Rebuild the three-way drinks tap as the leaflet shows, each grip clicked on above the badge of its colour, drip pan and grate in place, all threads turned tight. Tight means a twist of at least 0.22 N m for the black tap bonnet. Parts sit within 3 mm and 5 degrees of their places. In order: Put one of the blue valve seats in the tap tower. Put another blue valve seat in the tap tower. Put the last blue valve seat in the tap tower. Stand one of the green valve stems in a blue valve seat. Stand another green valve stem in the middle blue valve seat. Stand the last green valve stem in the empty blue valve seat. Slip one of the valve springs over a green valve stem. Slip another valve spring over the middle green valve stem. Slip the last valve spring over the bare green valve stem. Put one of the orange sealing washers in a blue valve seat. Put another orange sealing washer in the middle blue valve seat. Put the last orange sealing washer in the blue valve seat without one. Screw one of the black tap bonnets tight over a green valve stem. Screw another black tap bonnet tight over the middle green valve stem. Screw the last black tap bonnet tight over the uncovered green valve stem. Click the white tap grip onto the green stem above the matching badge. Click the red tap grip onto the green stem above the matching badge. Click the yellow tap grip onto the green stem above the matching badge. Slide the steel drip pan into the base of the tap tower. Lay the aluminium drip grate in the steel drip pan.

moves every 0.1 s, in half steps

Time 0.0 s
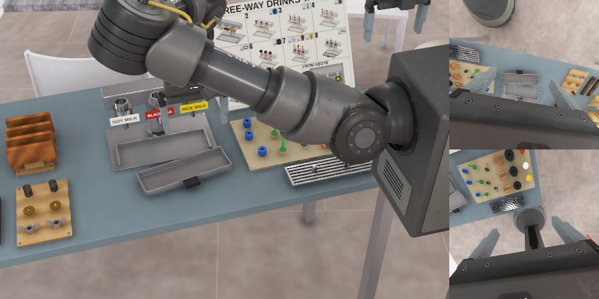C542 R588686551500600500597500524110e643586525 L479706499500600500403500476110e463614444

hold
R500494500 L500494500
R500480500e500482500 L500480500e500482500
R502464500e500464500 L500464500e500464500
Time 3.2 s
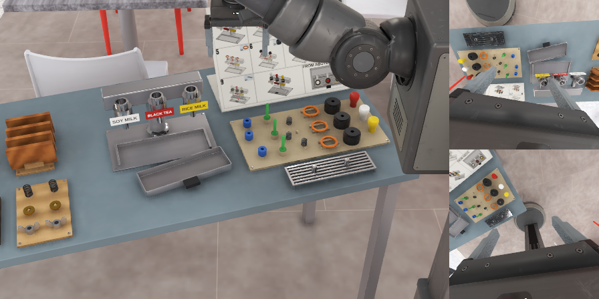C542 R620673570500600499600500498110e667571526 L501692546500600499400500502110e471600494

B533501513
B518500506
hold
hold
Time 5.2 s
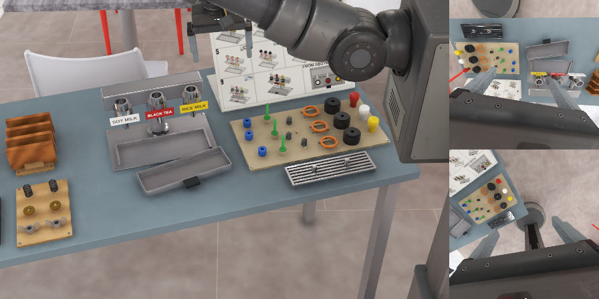C542 R618672575500600500600500500110e665571537 L492696546507600504400507497110e465607491

L480532487503500490500e477548464
L484538486504500488500e478554467
L492546489504502488500e478560471
L501552492506506489500e481566479
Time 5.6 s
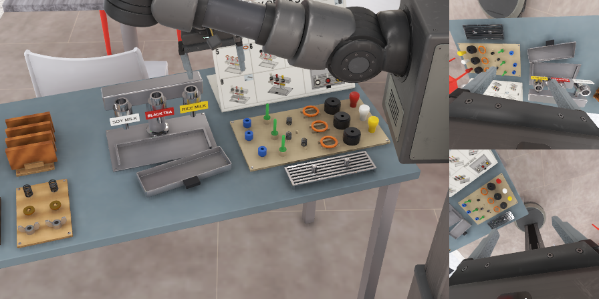C542 R618672575500600500600500500110e665571537 L489706544515599507401516498110e460619484

L509556495504508486500e482576485
L518560501504512484500e485578492
L529564506504516484500e489580505
L540564514506520487500e494580517
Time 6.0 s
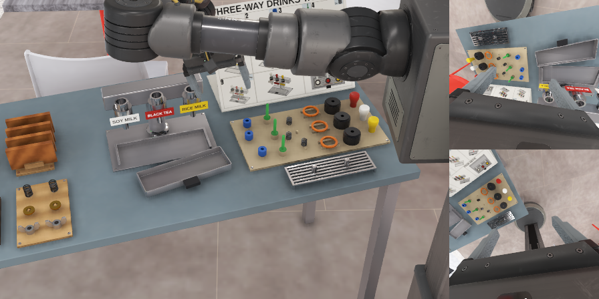C542 R618672575500600500600500500110e665571537 L494719545528596508404527509110e457635482

L550562519506524489500
L557558524505526491500e503576539
L563554527505530491500e507568551
L566550532507534493500e513558564
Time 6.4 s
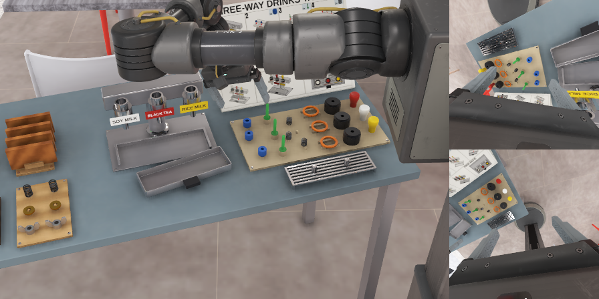C542 R618672575500600500600500500110e665571537 L507732550536593505411533531110e458652490

L564542535507538497500e518546573
L564536535506540501500e522534576
L559528537508540503500e525524578
L553522536509540505500e527510579
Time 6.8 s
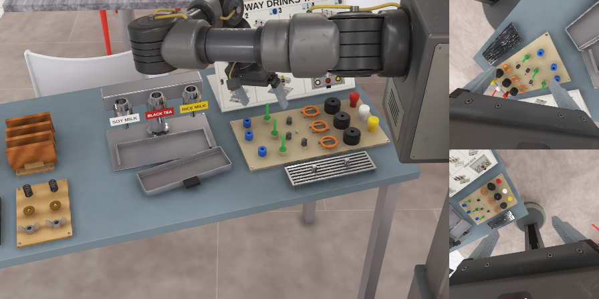C542 R618672575500600500600500500110e665571537 L520739558537593499424530558110e462660507

L545516537509542509500e531498581
L535508537508540513500e533488579
L525504538508538513500e532480571
L517500537510536516500e535474570
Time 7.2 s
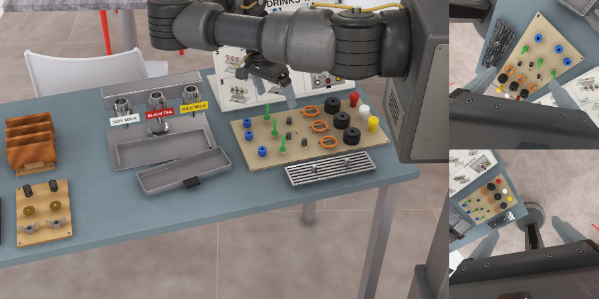C542 R618672575500600500600500500110e665571537 L527741566527596496442520579110e469658524

L507496535510534518500e534470561
L501492535507532519500e534464557
L495490534507528519500e531462549
L490488531508524517500e527464540
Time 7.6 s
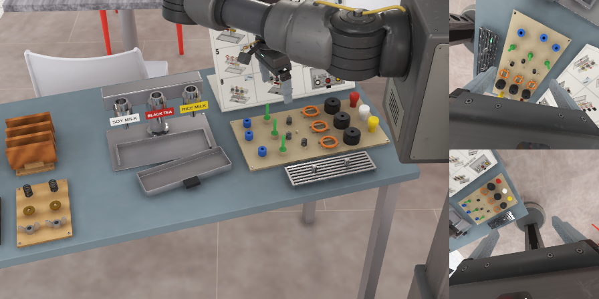C542 R618672575500600500600500500110e665571537 L526739574513599497460508591110e476650536

L488484527506522515500e524462534
L487484522504518515500e522466527
L487486520504514513500e517474521
L490490517505510511500e512484514
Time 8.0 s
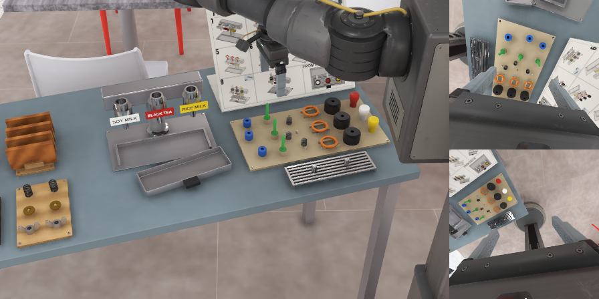C542 R618672575500600500600500500110e665571537 L524736579503600499472501596110e481643541

L494492511503508507500e509486509
L497496504499504504500
hold
hold
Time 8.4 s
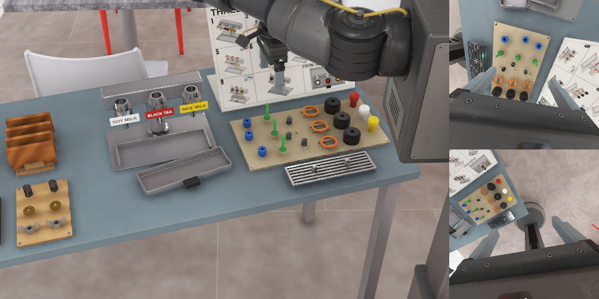C542 R618672575500600500600500500110e665571537 L523736580500600500474500597110e482642543

L498504502500500500483
L489518507
L480538515502500500460
L468558524502500500465
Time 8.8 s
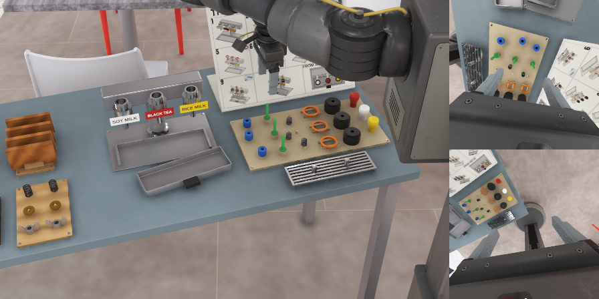C542 R618672575500600500600500500110e665571537 L520741582500600500475500597076e482644543

L460574529500500500461
L458582526
L461582519502500500486
L466578509e509538505
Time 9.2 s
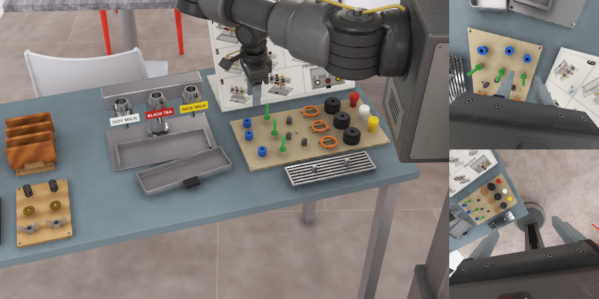C542 R618672575500600500600500500110e665571537 L511759587500600500475500597040e484654544

L473572502
L482556499
L486542496
L492522497
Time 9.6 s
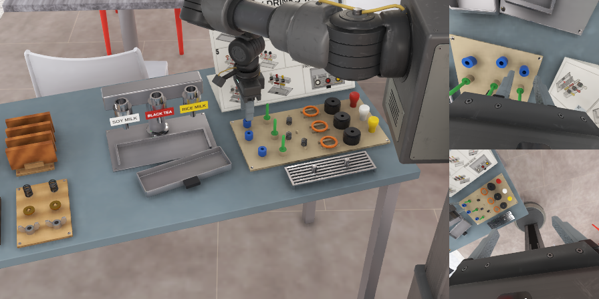C542 R618672575500600500600500500110e665571536 L507770587500600500475500597040e486660545

L498508500
hold
hold
hold
hold
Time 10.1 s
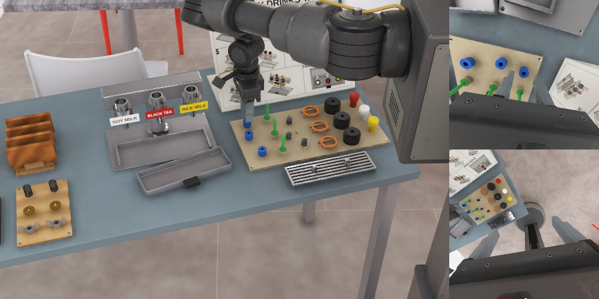C542 R618672575500600500600500500110e665571536 L507771587500600500475500597040e486661545

L502514500
L504526501
L502530500
L502526500
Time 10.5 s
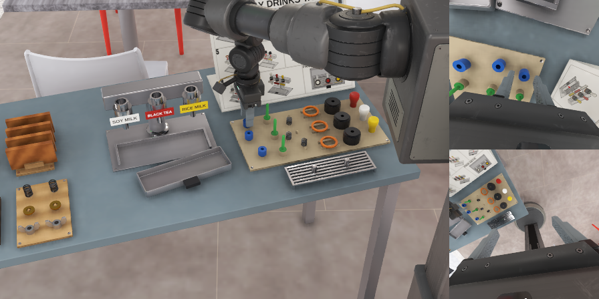C542 R618672575500600500600500500110e665571536 L507776587500600500475500597040e487664546

L502516500
hold
hold
L500498500500500500477
hold
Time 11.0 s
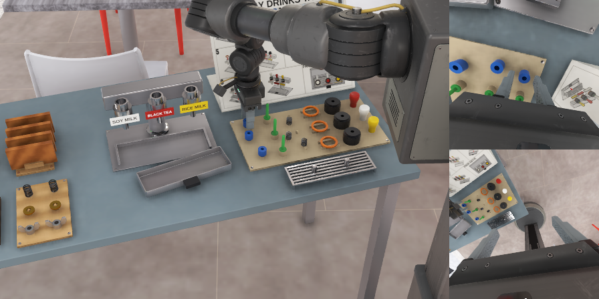C542 R618672575500600500600500500110e665571536 L508777587500600500475500597040e488666546

hold
hold
hold
hold
L500500500500500500493
L500500500500500500504
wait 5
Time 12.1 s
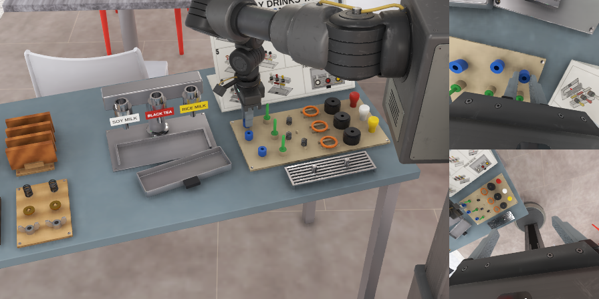C542 R618672575500600500600500500110e665571536 L508777587500600500475500597022e488666546

L498476498
L495448495
L481426489
L466414483e460442470
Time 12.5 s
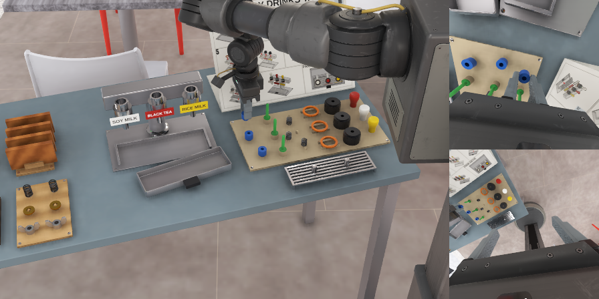C542 R618672575500600500600500500110e665571537 L506768586500600501475499597022e484659543

L455408477e454438457
L449408475e454442451
L449408475e457450445
L447408474e461452446
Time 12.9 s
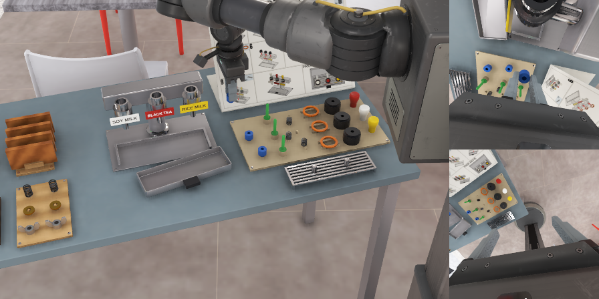C542 R618672575500600500600500500110e665571537 L495747581500600501475499597022e474647532

L447412474e467454449
L441414473e471464447
L427432471e471476445
L411456469e473490446
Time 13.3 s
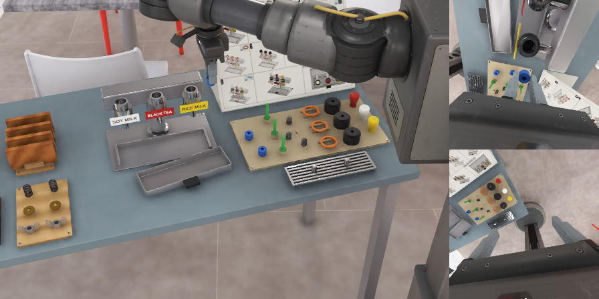C542 R618672575500600500600500500110e665571537 L482730575500600501475499597022e466639520

L401478472e478496453
L395496471e483502461
L395500471
L397500471
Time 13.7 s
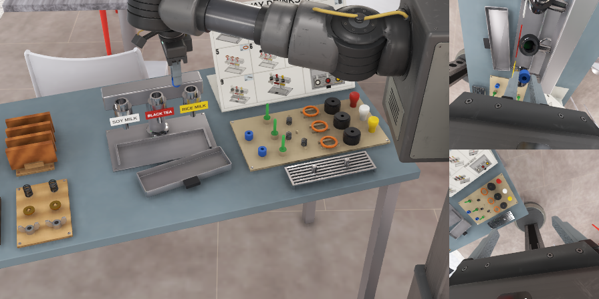C542 R618672575500600500600500500110e665571537 L460727569501600500475500597022e463639511

L397500471
L395498471
L397500471
L407502475
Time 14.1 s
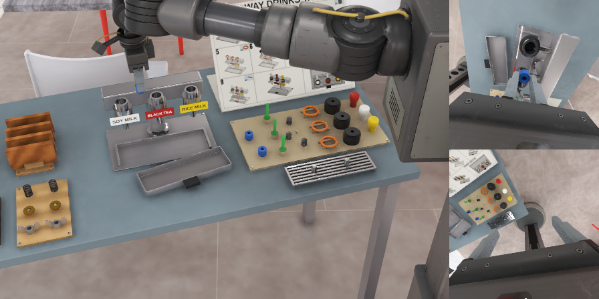C542 R618672575500600500600500500110e665571537 L438727562501600500475500597022e462641510

L432512482
L461520492
L484516498
hold
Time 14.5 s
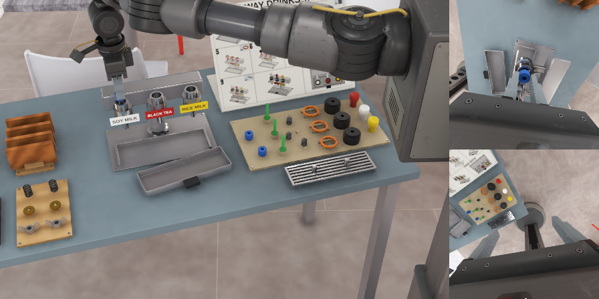C542 R618672575500600500600500500110e665571537 L427730560500600500475500597022e463643513

hold
hold
hold
hold
hold
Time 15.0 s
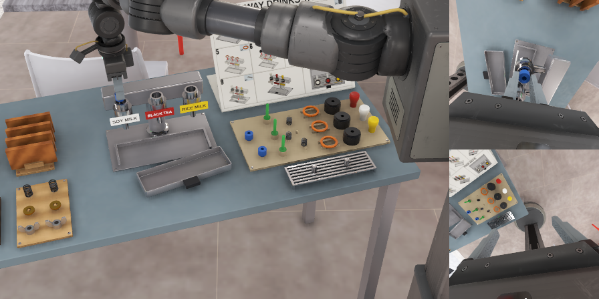C542 R618672575500600500600500500110e665571537 L428730560500600500475500597022e463643513

L502498502
hold
L502500500
hold
hold
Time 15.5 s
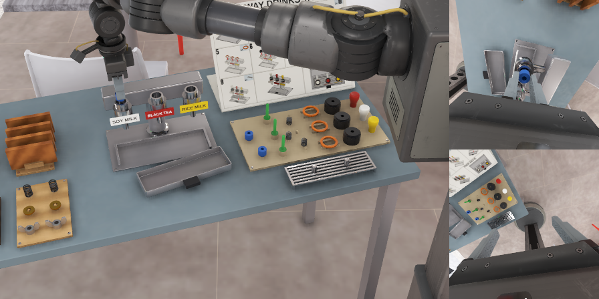C542 R618672575500600500600500500110e665571537 L428730560500600500475500597022e463643513

L500508500
L500516500
L500522500
L500522500
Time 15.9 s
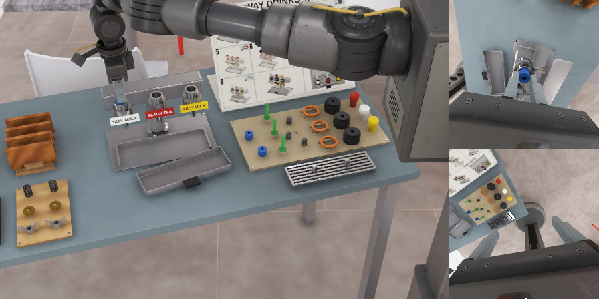C542 R618672575500600500600500500110e665571537 L428733560500600500475500597022e464644514

L500512498
L500504498
hold
hold
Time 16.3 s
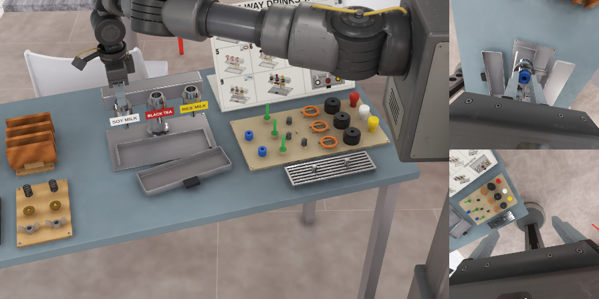C542 R618672575500600500600500500110e665571537 L428735560500600500475500597022e464645514

L502500500500500500510
hold
hold
hold
